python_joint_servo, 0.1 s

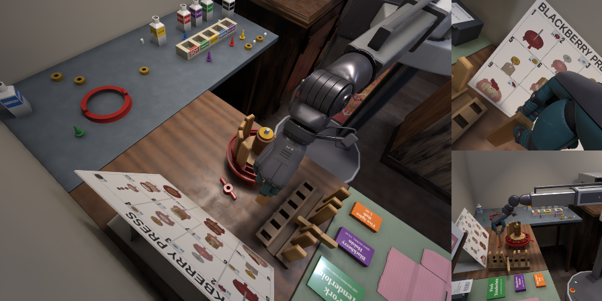R joints 29 87 235 10 -50 -16, 788 -362 179, 1 0 -100, 96 -28 1, 8, tips 16 36 121, 23 60 122, 7 58 123, -8 29 72, -16 29 63. Torso joints 717. Base. Camera 1023 -443 641, -53 -9 -85, -33 94 10
arm.servo_j([0.503, 1.515, 0.235, 0.173, -0.875, -0.287])
arm.gripper.move(0.008)
arm.move_thumb(0.016, 0.036, 0.121)
arm.move_index(0.023, 0.060, 0.122)
arm.move_middle(0.007, 0.058, 0.123)
arm.move_ring(-0.008, 0.029, 0.072)
arm.move_little(-0.016, 0.029, 0.063)
torso.move(0.717)
base.move(0.000, 0.000, 0.000)

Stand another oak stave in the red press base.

arm.servo_j([0.569, 1.528, 0.221, 0.276, -0.922, -0.477])
arm.gripper.move(0.000)
arm.move_thumb(0.017, 0.055, 0.113)
arm.move_index(0.022, 0.051, 0.120)
arm.move_middle(0.006, 0.045, 0.117)
arm.move_ring(-0.008, 0.029, 0.069)
arm.move_little(-0.015, 0.030, 0.064)
